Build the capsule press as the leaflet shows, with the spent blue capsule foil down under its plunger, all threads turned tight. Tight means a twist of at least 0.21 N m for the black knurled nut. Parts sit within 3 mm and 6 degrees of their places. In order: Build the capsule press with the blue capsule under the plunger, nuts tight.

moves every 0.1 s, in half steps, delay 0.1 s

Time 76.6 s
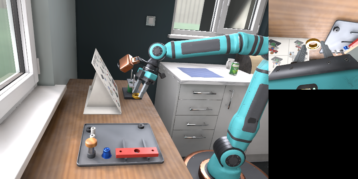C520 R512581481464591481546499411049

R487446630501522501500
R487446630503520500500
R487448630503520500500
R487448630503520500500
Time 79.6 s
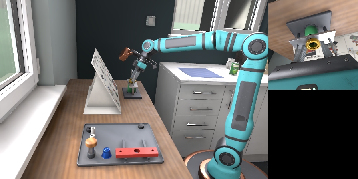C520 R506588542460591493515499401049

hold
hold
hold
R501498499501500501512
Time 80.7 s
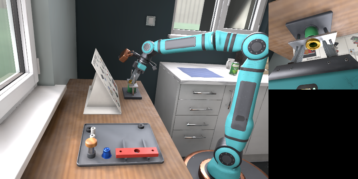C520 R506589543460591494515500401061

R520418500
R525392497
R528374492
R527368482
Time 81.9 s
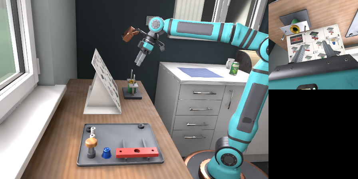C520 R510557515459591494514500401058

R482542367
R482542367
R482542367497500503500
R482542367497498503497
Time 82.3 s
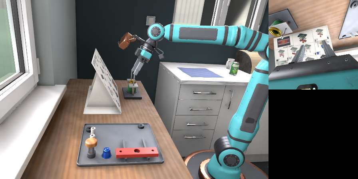C520 R506564493459591495514501401058

R482542367
R482542367
R480542365499500501500
R482544367
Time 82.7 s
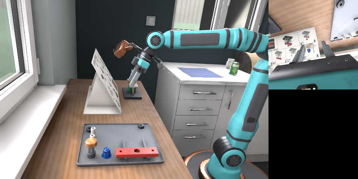C520 R503571470458591494515500401055

R480544365
R480544365497500503496
R479542367
R480542368
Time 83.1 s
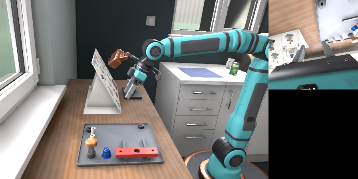C520 R499579448457590494514500401051

R480544368499498501500
R482544367
R482544367
R482542367499500501495
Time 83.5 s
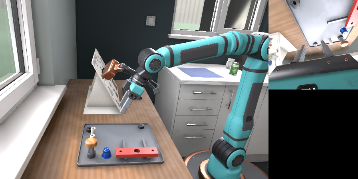C520 R495587423456590494515501401051

R479542367
R480542371
R483540380499500501500
R484538392
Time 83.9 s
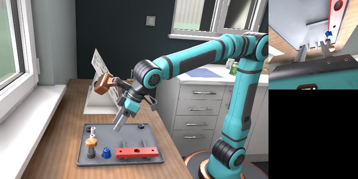C520 R492594404456590494514501401046

R488530419
R491524448499498501500
R495514474
hold
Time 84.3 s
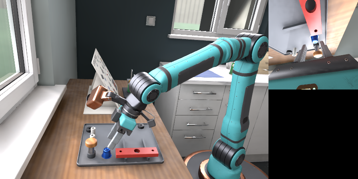C520 R489599390455589494515501401046

R500500497
hold
hold
hold
hold
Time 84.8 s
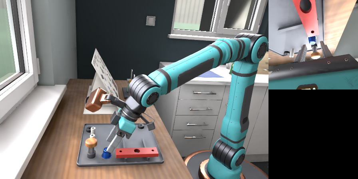C520 R489600389455589493515500401046

hold
R500498506
R501498507
hold
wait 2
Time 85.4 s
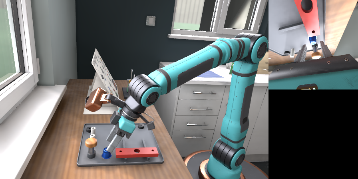C520 R489600390455589493515500401046

R499506501
R496518501
R492530500
R492534500
R494530500
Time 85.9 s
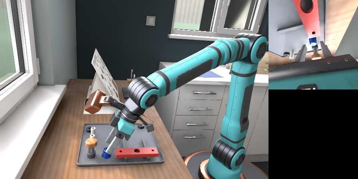C520 R488603390455589493515500401046

R496522501
R499512501
hold
R501500501
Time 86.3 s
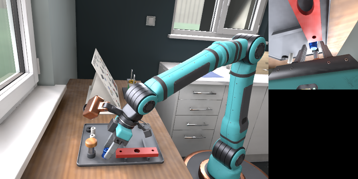C520 R487608390455589493515500401046

hold
hold
R501496501500500500478
hold
hold
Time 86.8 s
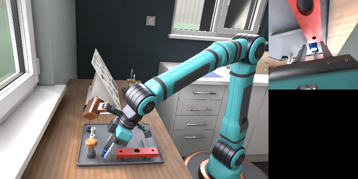C520 R487608390455589493515500401027

R501498501499500501496
hold
hold
hold
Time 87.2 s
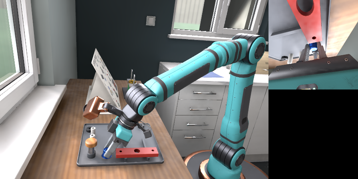C520 R487608390455589493515500401027

R503482509
R504466521500500500504
R507452552
R510448585500502500492
R514452612
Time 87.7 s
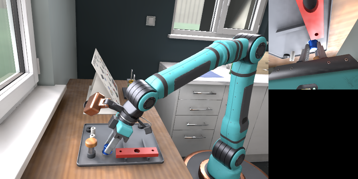C520 R488602396455589493515500401026

R516456625500500500490
R517458632
R518460633
R518460633
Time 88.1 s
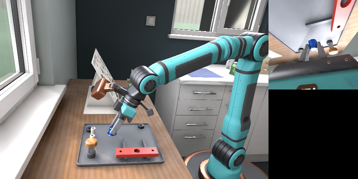C520 R490595418455589492515499401026

R518460633
R517460632
R517460632
R517460632
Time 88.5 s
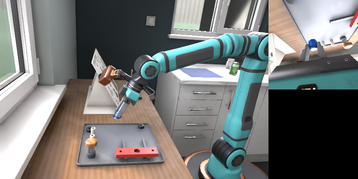C520 R493589437455589492515499401026

R517462632
R517460632
R517462632
R518460633
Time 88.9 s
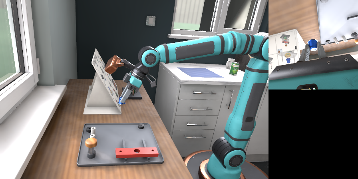C520 R496582462455589492515499401026

R517460632
R517460632
R517460632
R517460632
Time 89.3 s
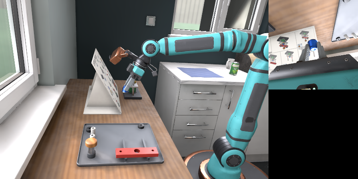C520 R498577481455589492515499401026

R517462632
R517462632
R517460632
R517460632
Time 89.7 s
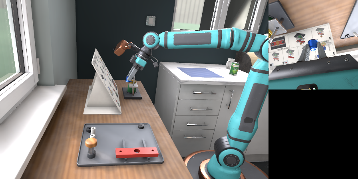C520 R501570504455589492515499401026

R517460632
R517468632
R518480630
R516516619
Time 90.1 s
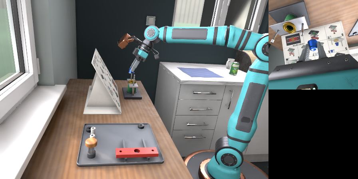C520 R504565526455589492515499401026

R515554601
R509582569
R507590538
R504576516
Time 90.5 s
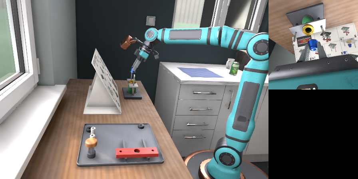C520 R506573542455589492515499401026

R504558504
R503532500
hold
hold
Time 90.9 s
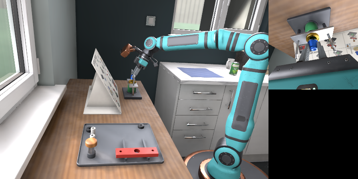C520 R506583543455589493515500401026

hold
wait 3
R503498497
R503498494
hold
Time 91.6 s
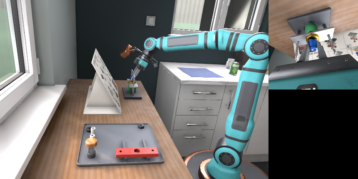C520 R506583543455589493515500401026

hold
hold
R501502499
R501508499
R501512499
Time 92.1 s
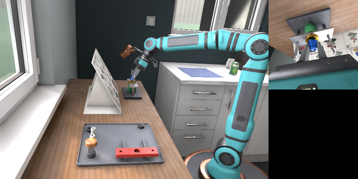C520 R506584542455589493515500401026

R503512500
R503508500
hold
hold
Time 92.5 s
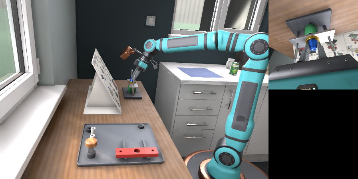C520 R506586543455589493515500401026

hold
R501498499501500499516
hold
hold
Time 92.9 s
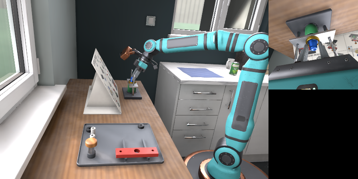C520 R506586543456589493515500401042

R503496497
hold
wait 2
R507478499
R513454499
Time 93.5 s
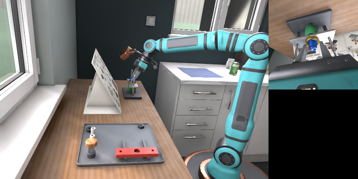C520 R506586543456589493515500401042

R520418492
R520396478
R513398445
R502420411
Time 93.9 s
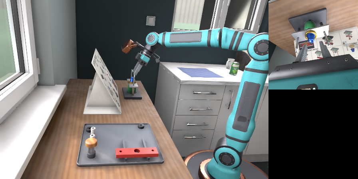C520 R509571539456589494515500401042

R486460382
R474494371499500501500
R469518365
R467528364499500501497
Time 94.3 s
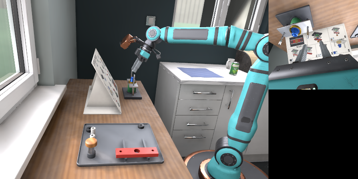C520 R505568519456589494515500401042

R466530362
R467530361
R467530361
R466530362
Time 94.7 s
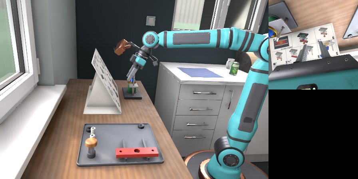C520 R498573493455589494514501401039

R466530362
R465532361
R466532362499500501497
R466532362
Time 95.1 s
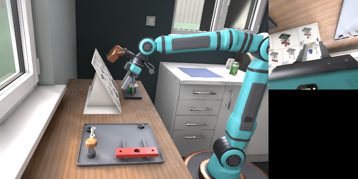C520 R493578473455589494514501401037

R466530362
R466530362
R465532361
R466532362
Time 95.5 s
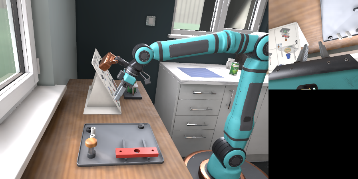C520 R486584447455589494514501401036

R465532364499498501497
R465530364
R465530364
R466532365499500501500
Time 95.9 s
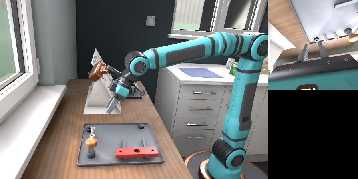C520 R480589427455589494515501401033

R469530374
R471528388
R478524415
R485520442
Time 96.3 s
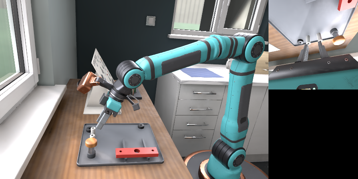C520 R475594408454589494514501401033

R492512469
hold
hold
hold
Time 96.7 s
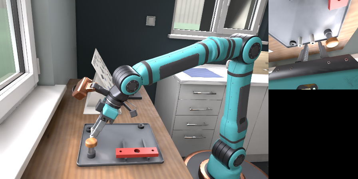C520 R474596404454589494514500401033

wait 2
R501498504
R500498506
hold
R501496504
hold
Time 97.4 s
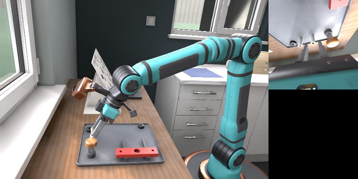C520 R474596404454589494514500401033

hold
R499510501
R496522501
R492534500
R492538500
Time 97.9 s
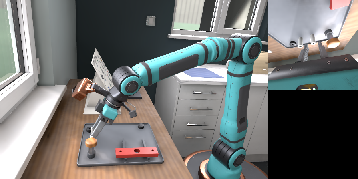C520 R473599404454589494514500401033

R494534500
R496526501
R499514501
hold
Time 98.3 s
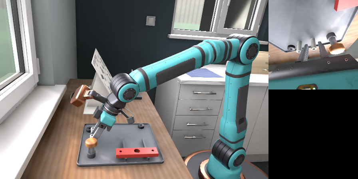C520 R472605404454589494514500401033

hold
hold
R501498501500500500467
hold
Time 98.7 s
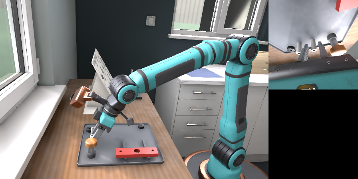C520 R471605404454589494514500401017

hold
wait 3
R500478500
R501458504
R510436527
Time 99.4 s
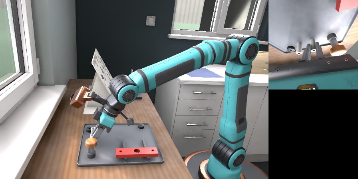C520 R471603404454589494514500401017

R518428558
R527432591499500501500
R534442612
R537454623
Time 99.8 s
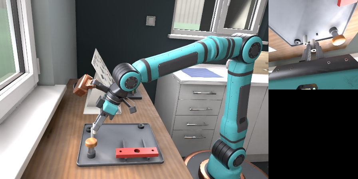C520 R475592416454588493515500401017

R538460628
R540460629
R540460629
R540460629
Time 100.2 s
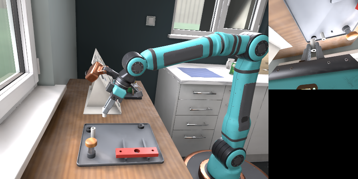C520 R481585438454588492515499401017

R540462629
R540462629
R540462629
R538460628
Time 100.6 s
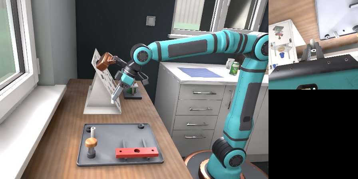C520 R487580457454588493515499401017

R538462628
R538462628
R540462629
R540462629
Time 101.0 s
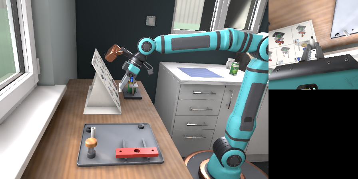C520 R494573481454588492515499401017

R540460629
R538462628
R538460628
R538462628
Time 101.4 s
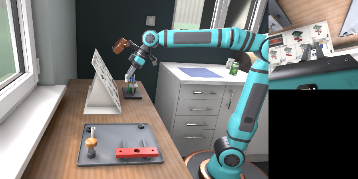C520 R500568500454588492515499401017

R540466626501500499500
R537476618
R533490605
R523506575
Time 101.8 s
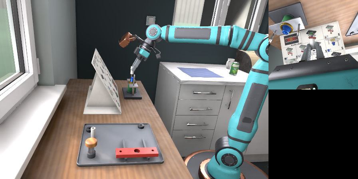C520 R506563521454589492515499401017

R514518545
R507516518
hold
R503502500
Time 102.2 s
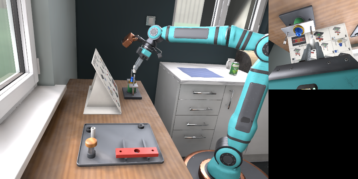C520 R508565529454589493515500401017

hold
hold
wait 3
R503496494
hold
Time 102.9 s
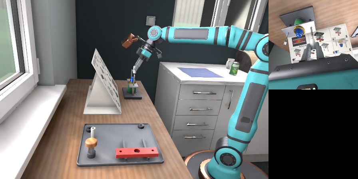C520 R508566529454589493515500401017

hold
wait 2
R501504499
R501510499
R501514499
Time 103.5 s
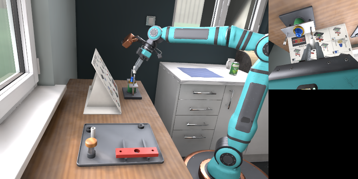C520 R508566528454589493515500401017

R503516500
R503530500
R503546500
R501562499
